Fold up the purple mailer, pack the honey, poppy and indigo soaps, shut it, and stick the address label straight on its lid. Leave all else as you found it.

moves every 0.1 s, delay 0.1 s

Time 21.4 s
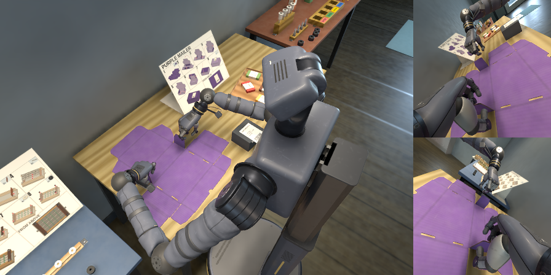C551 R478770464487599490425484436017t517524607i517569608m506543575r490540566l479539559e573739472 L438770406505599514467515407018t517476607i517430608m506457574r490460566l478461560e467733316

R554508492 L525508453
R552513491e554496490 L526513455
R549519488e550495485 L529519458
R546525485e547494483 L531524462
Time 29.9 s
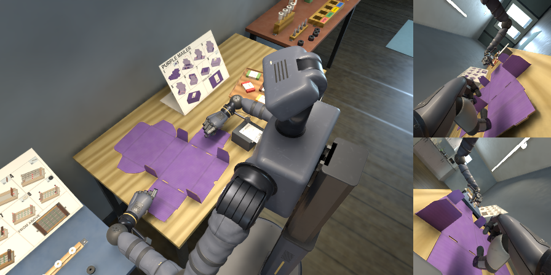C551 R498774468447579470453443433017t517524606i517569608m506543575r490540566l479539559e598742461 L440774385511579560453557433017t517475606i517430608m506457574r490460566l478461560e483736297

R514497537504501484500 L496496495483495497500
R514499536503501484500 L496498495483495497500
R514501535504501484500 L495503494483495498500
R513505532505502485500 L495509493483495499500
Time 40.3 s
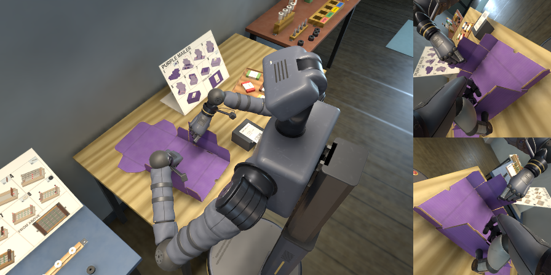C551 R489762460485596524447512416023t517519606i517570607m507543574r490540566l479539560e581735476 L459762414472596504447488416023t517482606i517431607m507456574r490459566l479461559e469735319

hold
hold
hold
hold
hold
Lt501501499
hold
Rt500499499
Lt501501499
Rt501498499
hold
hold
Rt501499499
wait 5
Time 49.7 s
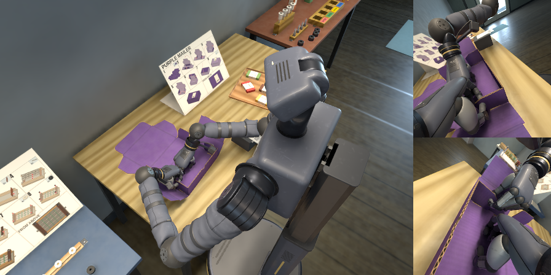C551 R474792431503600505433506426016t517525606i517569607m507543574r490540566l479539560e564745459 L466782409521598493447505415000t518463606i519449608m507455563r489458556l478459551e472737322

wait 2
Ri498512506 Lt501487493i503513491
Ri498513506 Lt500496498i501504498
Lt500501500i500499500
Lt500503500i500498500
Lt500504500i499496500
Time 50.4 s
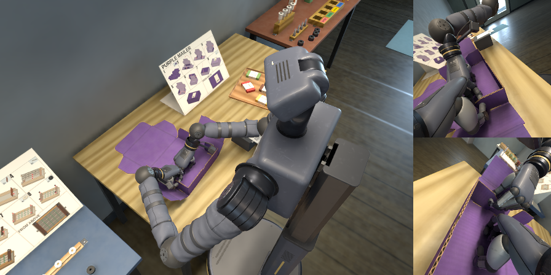C551 R474792431503600505433506426016t517525606i517569607m507543574r490540566l479539560e564745459 L466782409521598493447505415000t518464606i520449608m507455563r489458556l478459551e472737322

Lt500505500i499495500m500500501
Lt499510500i498486500m500501505r501502503l500501501
Lt499507501m500502507r500502506l501502505
Lt499503501i499492500m500502508r500501505l501501504
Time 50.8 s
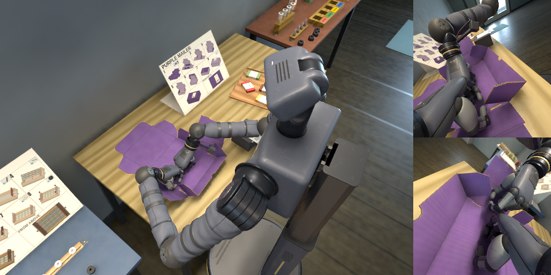C551 R474792431503600505433506426016t517525606i517569607m507543574r490540566l479539560e564745459 L465782409521598493447505415010t518472606i518438608m507456566r490459558l478459551e472737322

Lm499500506r500500503l501501506
Lt500499500r500499504
Lm500499502l500501504
Lr500500502l500500502
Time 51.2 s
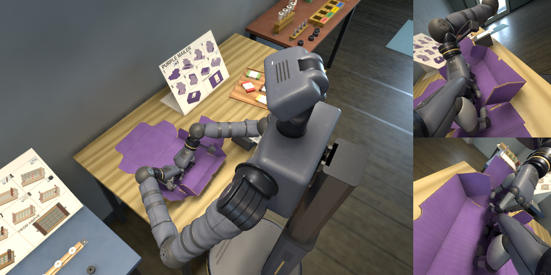C551 R474792431503600505433506426016t517525606i517569607m507543574r490540566l479539560e564745459 L465782409521598493447505415013t517473607i517433608m506456573r490459564l479461558e472737322

Lm500500501r500500502
L499498500r500501501
L498486499
L496474499
L490467502500500501500
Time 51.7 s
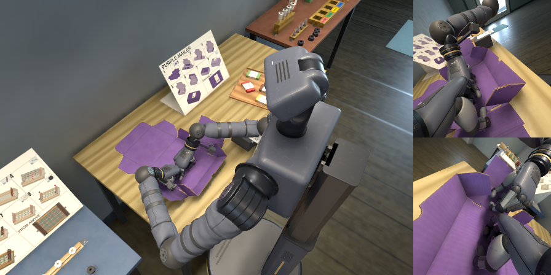C551 R474792431503600505433506426016t517525606i517569607m507543574r490540566l479539560e564745459 L466780409521598493447505415013t517473606i517433608m506456574r490460566l478461560e471737321

L482468508
Ri498513506 L467479518501500502500
L453492527502500503500
L446498531503500504500
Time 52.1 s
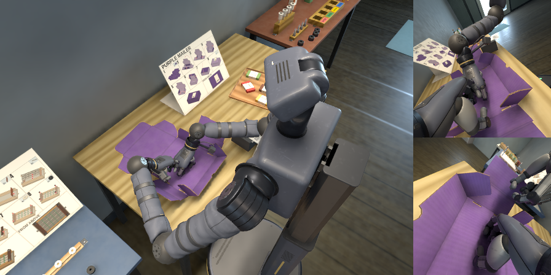C551 R474792432503600505433506426016t517525606i517569607m507543574r490540566l479539560e564745459 L458767412518598494447505415013t517473606i517433608m506456574r490460566l479461560e465733326

L449502530502500503500
Ri497513506 L459511524500500500500
L472517517498500498500
L484514510
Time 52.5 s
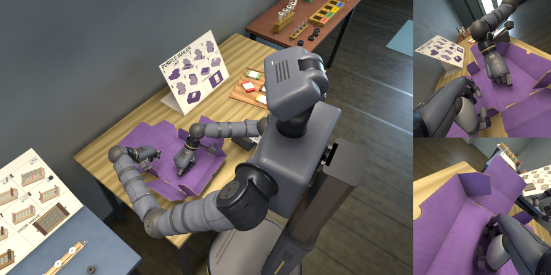C551 R474792432503600505433506426016t517525606i517569607m507543574r490540566l479539560e564745459 L438768424516599496447506415013t517473606i517433608m506456574r490460566l479461560e458725343

L493508505
L497504501500499500500
hold
hold
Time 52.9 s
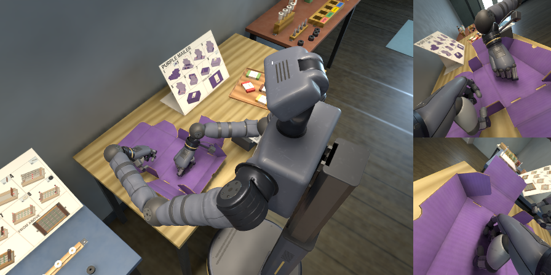C551 R474792432503600505433506426016t517525606i517569607m507543574r490540566l479539560e564745459 L434771427517598495448505415013t517473606i517433608m506456574r490460566l479461560e457722349

hold
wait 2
L497502501
L497503501
L497502501
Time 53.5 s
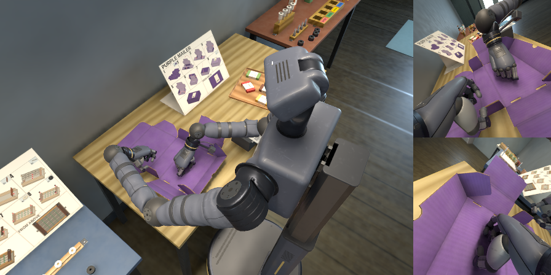C551 R474792432503600505433506426016t517525606i517569607m507543574r490540566l479539560e564745459 L433772427517598495448505415013t517473606i517433608m506456574r490460566l479461560e457722349

hold
hold
hold
L498508500t500495500i500505500
L498515499
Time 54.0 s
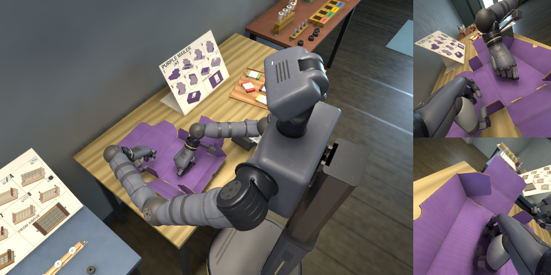C551 R474792432503600505433506426016t517525606i517569607m507543574r490540566l479539560e564745459 L433772427517598495448505415013t517473606i517433608m506456574r490460566l479461560e457722349

L498518498i501505500
L497516499i501505500
L498511501t500499500i500505500
Lt500498500i500505500
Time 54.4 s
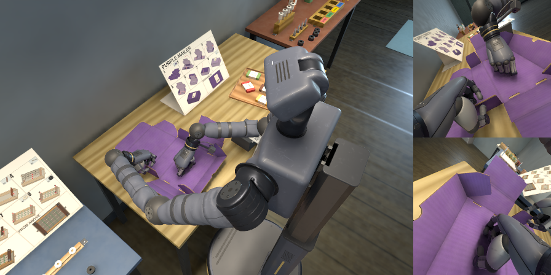C551 R474792432503600505433506426016t517525606i517569607m507543574r490540566l479539560e564745459 L433779426518598495448505415004t517468607i518440608m506456574r490460566l479461560e458723351

L500501503t500497500i500505500
L500501503t501500500i501506500
L500501503t501502499i501505499
L500501503t501496498i501503497m500500499l500500499
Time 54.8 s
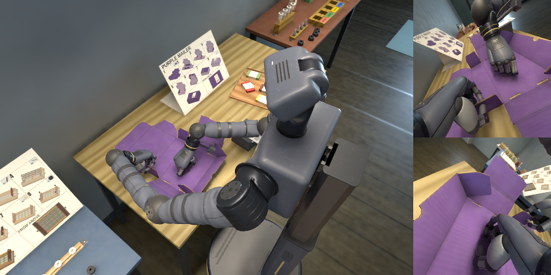C551 R474792432503600505433506426016t517525606i517569607m507543574r490540566l479539560e564745459 L433779427517598495448505415000t518467607i519446609m506456574r490460566l479461560e459723351

L500501503t501489495i502508494m500500497r500500497l501500497
L501501502t502482491i503512491
L507498498502500503500t502482490i502511492m500500497r500500497l501499497
L514494492504501506500t502480488i501513491m500500497r500500497l501500498
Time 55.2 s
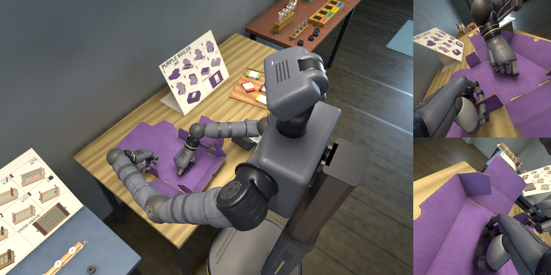C551 R474792432503600505433506426016t517525606i517569607m507543574r490540566l479539560e564745459 L434778428517598495448505415000t518465606i521451605m506455573r490460563l479461557e459723352

L518494488505501507500l500500498
L520496487505500507500m500500497r500500497l500500498
L522499487505500507500i503514490m500500497l500500498
L523503487505500507500i503514489m500500497r500499497l500499498
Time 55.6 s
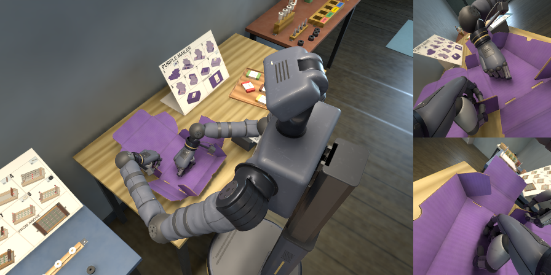C551 R474792431503600505433506426016t517525606i517569607m507543574r490540566l479539560e564745459 L441775424505600503447505415000t516465607i520451606m506454570r490460560l479460554e462729338

L522506487505500507500
L521509487505500507500m500500497l500499498
L520513487505500507500r500499499
L519515488505501507500
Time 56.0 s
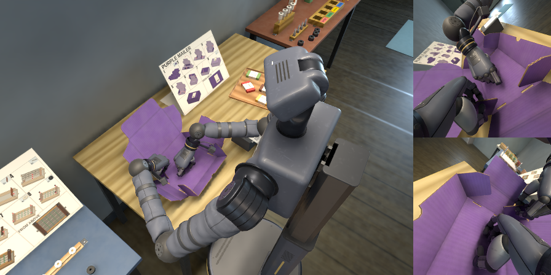C551 R474792431503600505433506426016t517525606i517569607m507543574r490540566l479539560e564745459 L449776419492599511447505415000t516464606i520450607m506454566r490459557l478459552e468735325

L518518489504501507500m500501498r500499499l500499499
L515519491504500507500
L509516494503500504500
L503512497501501501500t504482489i504515487m500501499r499498499
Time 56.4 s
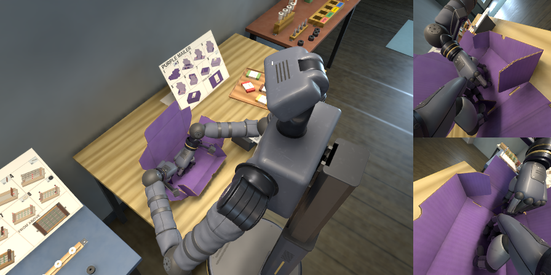C551 R474792431503600505433506426016t517525606i517569607m507543574r490540566l479539560e564745459 L455782415481597518446505416000t516464606i519450607m506454563r490458556l478458551e475738315

L500509499500501500500
hold
hold
hold
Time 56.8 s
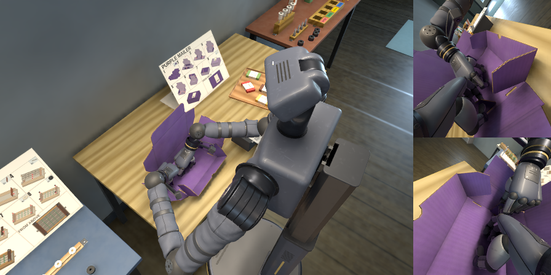C551 R474792431503600505433506426017t517525606i517570607m507543574r490540566l479539560e564744459 L456783414480596519445505416000t516464606i519450607m506454562r490457556l478458551e476739313

R502503500t500501500i500502502
R502492500t500507498i501494499m500500498r500500498l500500498
R502473501498501501500t501514495i503485493m500500497r500500497
R503453504495502505500t502518493i504481490m500500497r500500497l501500497
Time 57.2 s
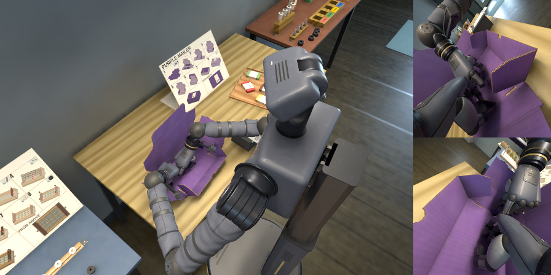C551 R475789431505600505433507426011t517529605i517567607m507543573r490540565l478539558e564744459 L456783415480596519445505416000t516464606i519450607m506454562r490457556l478458551e476739313

R512449508494503506500t502512496i502489495m500500497r500500497l501501497
R521454512494503506500t499489504i497510506m500500503r500500502l500500502 Lt504482490i504516486
R534467518496503506500t499486506i498512506r500501503l500499503
R543480522498504505500i498510505m500500502e553493513
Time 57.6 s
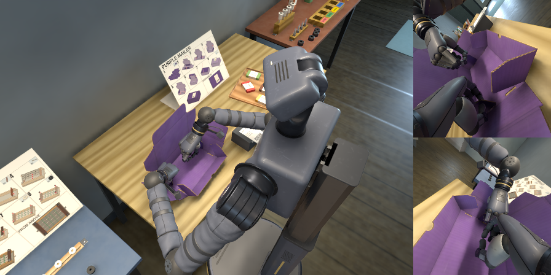C551 R481768435495600497430494429002t518535604i518560605m507543572r490540564l479539558e571743465 L455783415480596519445505416000t516464606i519450607m506454562r490457556l478458551e476739313

R548487524498504504500m500500501r500500502l500500501e558490511
R547491526499503503500e559484511
R540498531500502502500e552479512
R531505533500501501500e540479510
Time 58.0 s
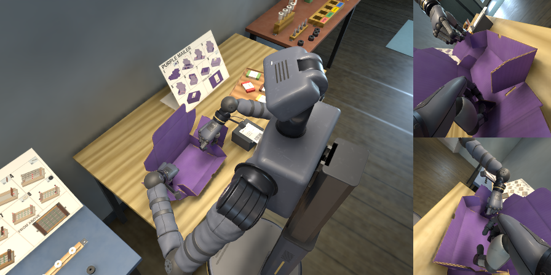C551 R501763446488599496427489433012t518527607i517566608m507543574r490540566l479539559e595738470 L455783415480596519445505416000t516464606i519450607m506454562r490457556l478458551e476739313

R518506523
R508503512
hold
hold
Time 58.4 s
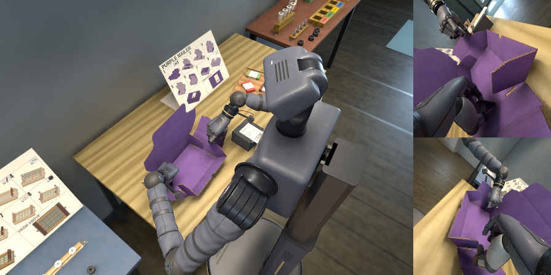C551 R508764454487599496426488433012t518527607i517566608m507543574r490540566l478539559e607732473 L456783415480596519445505416000t516464606i519450607m506454562r490457556l478458551e476739314

R499501500
Lt504482491i504516485
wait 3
R499501500
hold
hold
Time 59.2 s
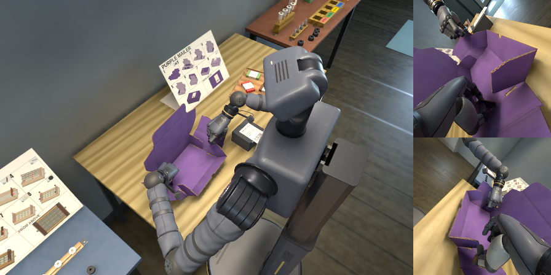C551 R508765454488599496426488433012t518527607i517566608m507543574r490540566l478539559e607732473 L456783415480596519445505416000t516464606i520450607m506454562r490457556l478458551e476739313

hold
R499509499t500505500i501495500
R498517499
R498520498500501500500i500495500
R498518499t500502500i500495500 Li504516484
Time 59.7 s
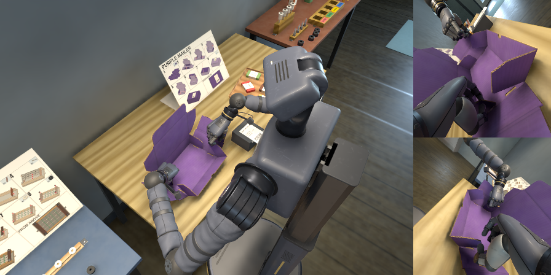C551 R508768454488599496426488433007t518531607i518563608m507543574r490540566l478539559e607732472 L456783415480596519445505416000t516464606i520450607m506454562r490457556l478458551e476739313

R499512499i500495500
Rt500502500i501495500
Rt500503500i501495500
Rt500504500i501495500
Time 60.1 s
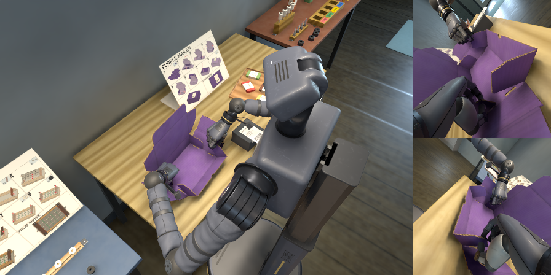C551 R508773453488599496426488434002t518533607i518557608m507543574r490540566l478539559e607734470 L456783415480596519445505416000t516464606i520450607m506454562r490457556l478458551e476739313

R499500500i500495500 Lt504483492
Rt500503499
Rt500499499i500499499
R498501501t501506496i502493495m500500499r500500498l500500499
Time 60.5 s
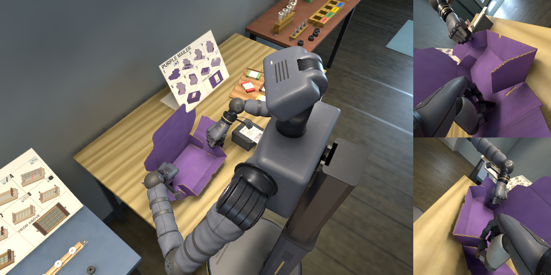C551 R507773453488599496426488434000t518536607i519552609m507543574r490540566l478539559e607734470 L456783415480596519445505416000t516464606i520450607m506454562r490457556l478458551e476739313

R492504503498500498500t502513491i503487490m500500497r500500497l501500497
R487507506497500496500t502518488i503484487r500500497
R484509509497500496500t502517489i502485488m500500497r500500497l501501497 Li504516483
R483511509497500495500t503518490i503483488m500500497r500500497
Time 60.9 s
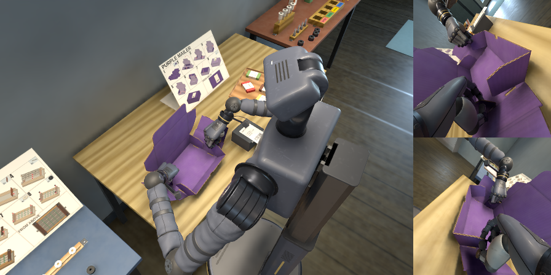C551 R504775455491599494426489434000t517537605i520551607m507543571r490540563l479539557e603735471 L456783415480596519445505416000t516464606i520450607m506454562r490457556l478458551e476739314

R484512509497501495500m500500497r500500497l500500498
R485514509498501495500i504483487m500500497r500500497l500500498
R487515508498500496500
R488515507497500496500i504483486m500500497r500501497l500501498
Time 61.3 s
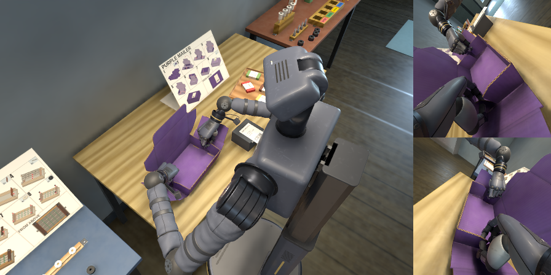C551 R498779459498599489425492435000t516537605i519551608m507543567r490540560l479540554e594737473 L455783415480596519445505416000t516464606i520450607m506454561r490457556l478458551e476739314

R492512505 L500504500
R497509503m500500497l500501498
Rm500501498r499501499
hold
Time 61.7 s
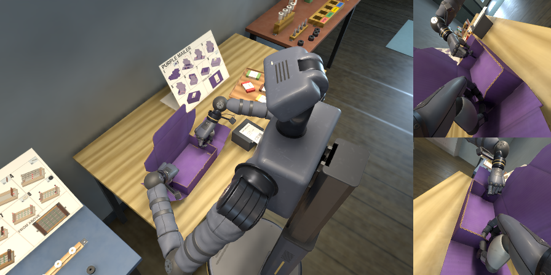C551 R496782460500599487425492434000t516537605i519551608m507543564r490541557l478541552e589737473 L455783414480596519445505416000t516464606i520450607m506454561r490457556l478458551e476739314

hold
Rt505517491m500501499r500501499l500501499
hold
Lt502491497i502509492m500500501
L500503500t501500500i500501500
L500502500t500502500i500499500
L500501500t500503500i500497501
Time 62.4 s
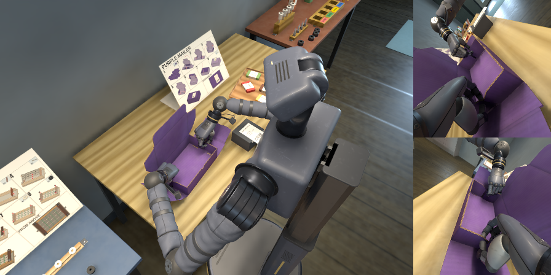C551 R496782460500599487425492434000t516537605i519551608m507545562r490542556l478542551e589737473 L456783415480596519445505416000t517465607i520450607m506454562r490457556l478458551e476739314

L499500500t500504501i500496500
L499499500t500507500i499489500m500501503r500501502l500501501
L501490498t500511500i498486500m500500505r501504504l501503503
L505474495t500506499m500501507r500501505l500501504
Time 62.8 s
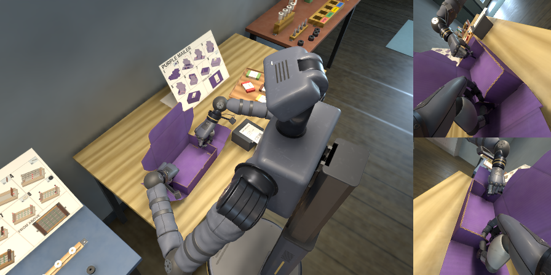C551 R496782460500599487425492434000t516537605i519551608m507545562r490542556l478542550e589737473 L456783414481596518445505416005t516470607i519444607m506454563r490457556l478458551e476739314

L508462492t501500499m500502509r500501503l501501503
L509459491t501496500r500499504l501500505
L505461485500499498500
Rt506517492i504483485r500501500 L498464476501497497500r500499503l500500504
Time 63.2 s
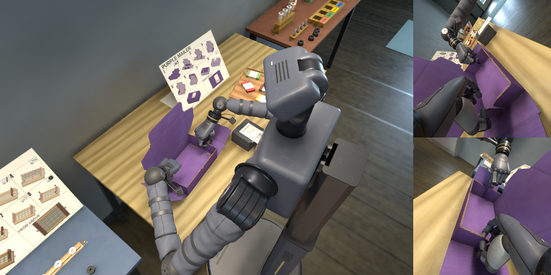C551 R496782460500599487425492435000t516537605i519551608m507545562r490542556l478542550e589737473 L459768411481596518445505416014t517474606i518434608m506457573r490459561l479461556e473736309

L489473466503496495500r500500502l500500502
L480485458504495493500
L474493455504494492500m500500501r500501501
L474496457504493492500e511481462
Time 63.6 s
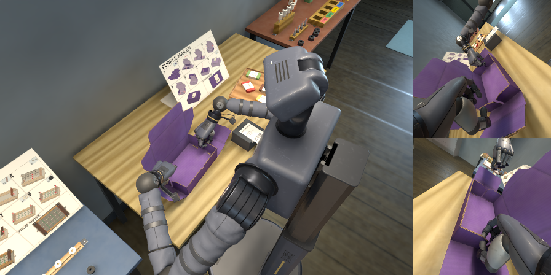C551 R496782460500599487425492435000t516537605i519551608m507545562r490543556l478542550e589737473 L456756397486597521451512414012t517472607i518433608m506457574r490458565l479461559e473728295

L480498467503495494500r500501501
L488499482502497497500
L494500494
hold
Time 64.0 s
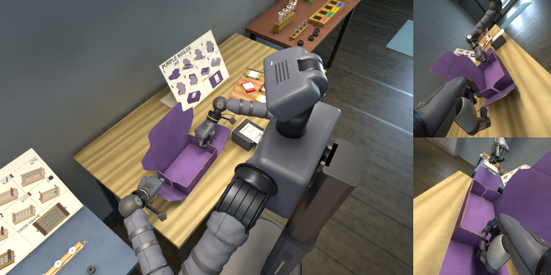C551 R496782460500599487425492435000t516537605i519551608m507545562r490543556l478542550e589737473 L448755383493596526459520411012t517472607i518433608m506457574r490460566l479461559e476722283

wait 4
L500500501
Rt506517493i504482484
L500501501
hold
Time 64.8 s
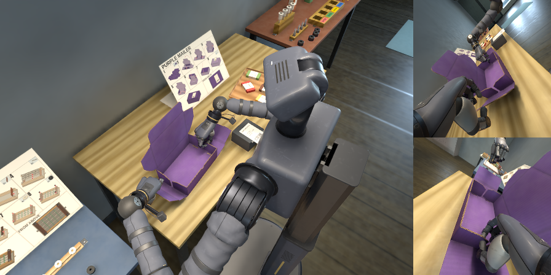C551 R495782460500599487425492435000t516537605i520551608m507545562r490543556l478542550e589737473 L447755382492596525459520411012t517472607i518433608m506457574r490460566l479461559e476722282

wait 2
L499500501t500503504i499496506m500500504
Lt501513513i500484515m499495522
Lt501525517i501470516m498478541
Lt499532511i504468508m498446543
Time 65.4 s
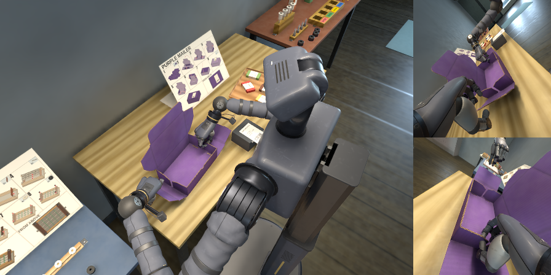C551 R495782460500599487425492435000t516537605i520551608m507545562r490543556l478542550e589737473 L448755382492596525459520411028t518481616i517421620m506455590r490460566l479461559e476722282

Lt499526503i505483502m499448526
Lt497514499i505492499m502462507
Lt498506499m502483500
Rt507517493
